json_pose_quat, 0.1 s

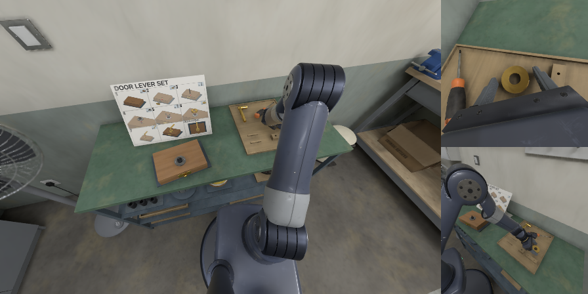R 622 -155 828, 51 -52 -68, -72 -70 0, 78. Camera 13 157 1443, 57 3 -82, 6 -100 0
{"arm": {"position": [0.622, -0.155, 0.828], "rotation": [0.154, 0.844, -0.358, 0.368], "gripper": 0.078}}

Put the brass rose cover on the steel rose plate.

{"arm": {"gripper": 0.038}}
